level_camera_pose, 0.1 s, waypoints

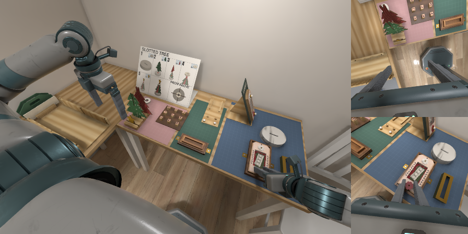R 372 618 225, 0 82 58, 100 0 0, 27. L -257 406 390, 0 100 0, 86 0 -51, 128. Base. Camera 669, 0 76 65, 100 0 0
R593655306500582558600500500027 L436602347500600500586500449128 B500500500

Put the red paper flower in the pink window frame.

R593654307500581558600500500024 B500501500
